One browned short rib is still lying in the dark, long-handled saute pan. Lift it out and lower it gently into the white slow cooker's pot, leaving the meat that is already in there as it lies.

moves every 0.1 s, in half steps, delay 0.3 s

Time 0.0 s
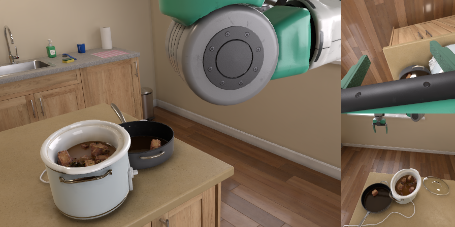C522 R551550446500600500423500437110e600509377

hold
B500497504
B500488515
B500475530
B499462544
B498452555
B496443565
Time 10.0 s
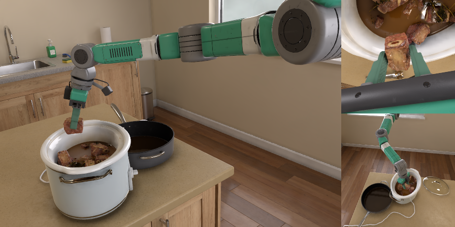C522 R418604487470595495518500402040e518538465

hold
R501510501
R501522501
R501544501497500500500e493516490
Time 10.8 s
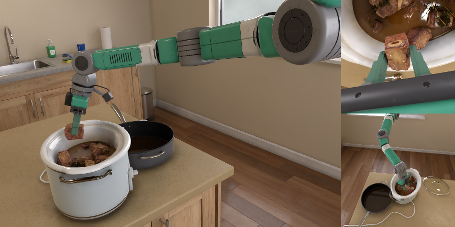C522 R418612487470595493518499402040e516542463

R500532500
R500522500
R500516500
hold
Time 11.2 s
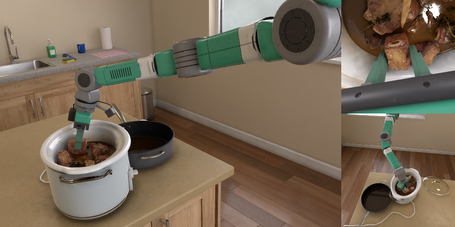C522 R418623487470595494518499402040e514548459

hold
R500500500
hold
hold
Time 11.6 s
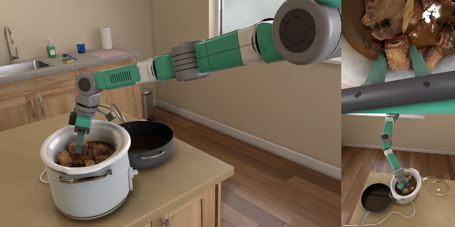C522 R419625487470595494518499402040e514549459

R500502500500498500515
hold
hold
hold
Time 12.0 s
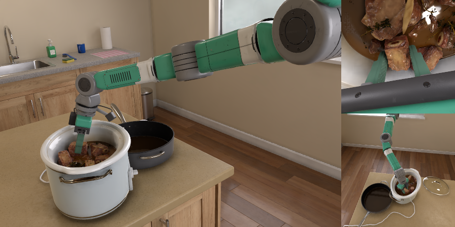C522 R418625487470595494518499402040e514549459

R500492500
R500482500
R499462501
R500440500e515466522
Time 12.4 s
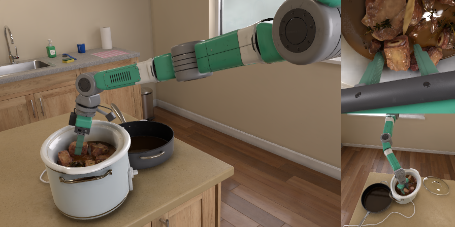C522 R419625487470595493519499402055e514549459

R500416500500500500540e519454529
R500402500500500500540e518448527
R500398500500500500540
R500402500500500500521
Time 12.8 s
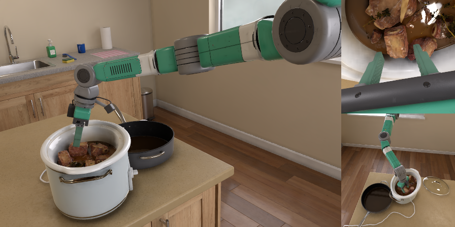C522 R418614487470595494519500402068e517542463

R500420500
R500448500
R500472500
R500488500
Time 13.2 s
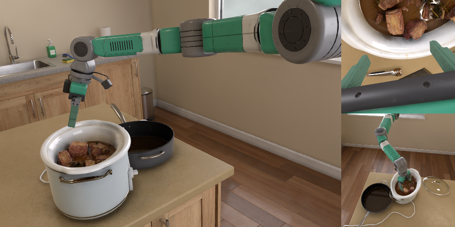C522 R419594487470595494518500402110e520533467

hold
hold
hold
hold
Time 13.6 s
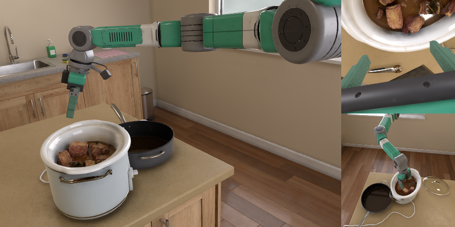C522 R419590487470595494519500402110e520532467

hold
hold
hold
hold
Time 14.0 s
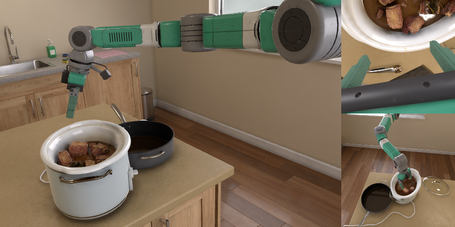C522 R418591487470595494519500402110e520532467

hold
hold
hold
hold
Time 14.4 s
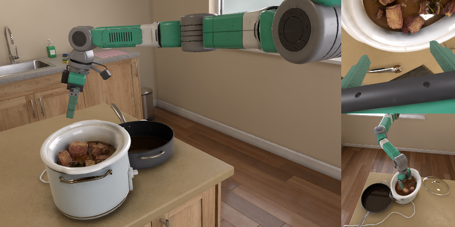C522 R419591487470595494519500402110e520532467

hold
hold
hold
hold
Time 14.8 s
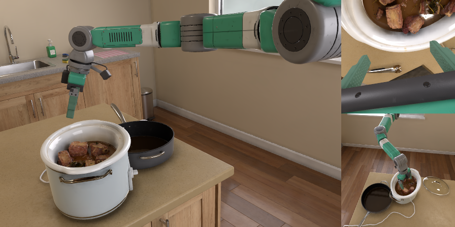C522 R419591487470595494519500402110e520532467

done
